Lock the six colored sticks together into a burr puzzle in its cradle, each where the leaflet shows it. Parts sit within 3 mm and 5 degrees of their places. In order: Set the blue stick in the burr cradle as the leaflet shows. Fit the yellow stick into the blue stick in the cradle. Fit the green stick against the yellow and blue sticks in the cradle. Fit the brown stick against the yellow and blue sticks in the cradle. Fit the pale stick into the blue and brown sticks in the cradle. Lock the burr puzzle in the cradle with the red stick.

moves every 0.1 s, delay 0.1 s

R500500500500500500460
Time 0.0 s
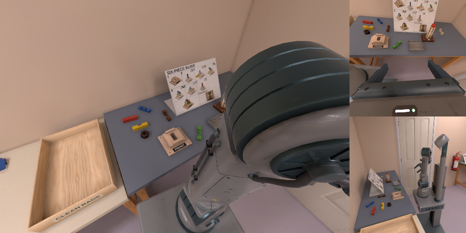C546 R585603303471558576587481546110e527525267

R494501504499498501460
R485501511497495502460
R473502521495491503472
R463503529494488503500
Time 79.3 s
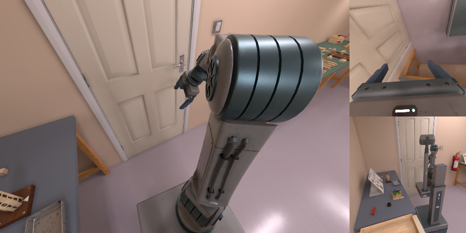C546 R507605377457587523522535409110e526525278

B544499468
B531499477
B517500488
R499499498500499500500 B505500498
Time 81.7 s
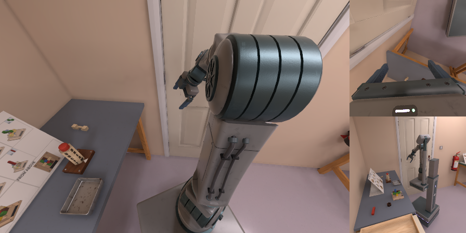C546 R506605377456587522523535409110e526525280

B535503594
B535503593
B534504593
B534504592
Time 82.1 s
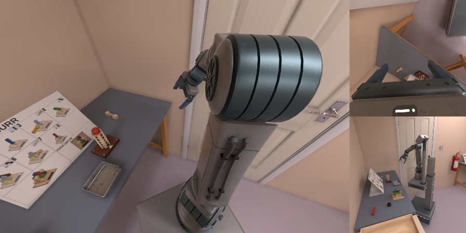C546 R506605377456587522523535409110e526525280

B534503589
B533503584
B532503583
B530503583
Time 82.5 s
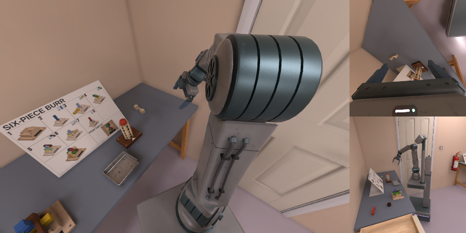C546 R506605377456587522523535409110e526525280

B529503578
B528503573
B527503568
B525502563
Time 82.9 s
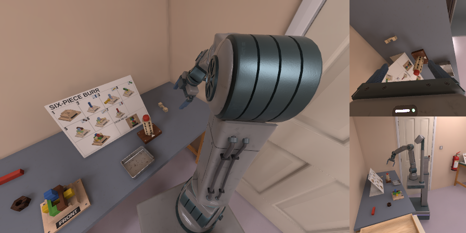C546 R506605377456587522523535409110e526525280

B522502558
R501500500 B520502554
B518502551
B517502544
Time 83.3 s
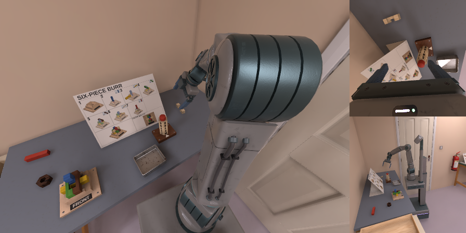C546 R506605377456587522523535409110e526525281

B514502537
B512501531
B509501525
B507501519
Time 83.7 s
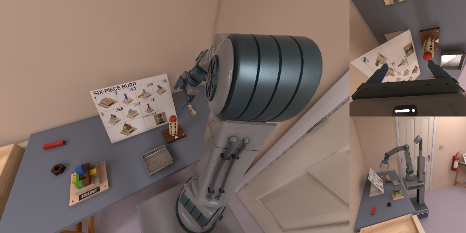C546 R506605377456587522523535409110e525525281

R501500500 B504501513
hold
hold
hold
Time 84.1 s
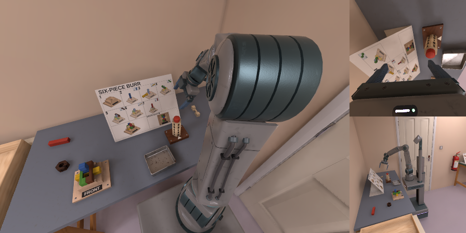C546 R507605377456587522523535409110e525525282

R506507506498500500500 B500500500
R512514513496499500500
R521524522494499500500
R526529527492499500500
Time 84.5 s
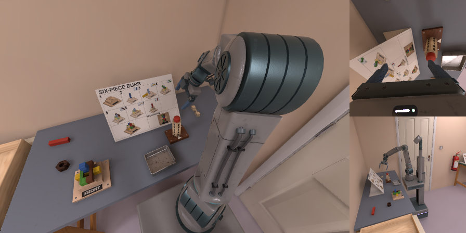C546 R510608380456588519524532408110e529526286

R531535531491499499500
R535538535490498499500
R536540536490498500500
R535540536490498500500
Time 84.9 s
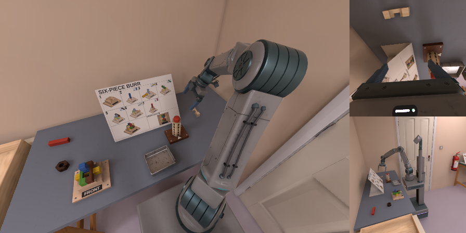C546 R523622393456590506526519405110e546534306

R535539535490498500500
R534538534490498500500
R530534530491498500500
R525528525493499499500
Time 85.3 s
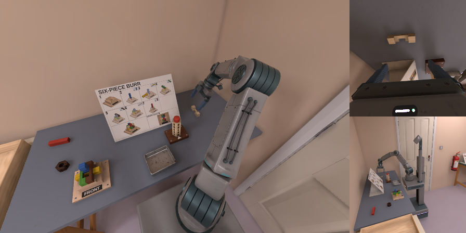C546 R537637406455589492529506404110e558552327

R517519518496499499500
R511512512498499500500
R505505506499500500500
hold
